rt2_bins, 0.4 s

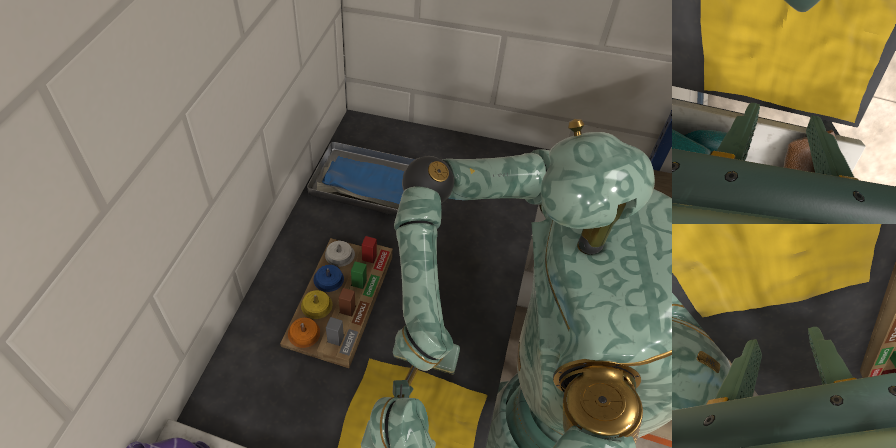R 351 81 910, -7 -34 -94, 98 -19 0, 50. L 393 286 911, 0 -7 -100, -98 19 -1, 50. Base. Camera 387 647 1987, 14 -63 -77, -99 -15 -5

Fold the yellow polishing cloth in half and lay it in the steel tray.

0 127 129 102 128 128 130 139 127 126 101 128 128 130 139 128 128 128
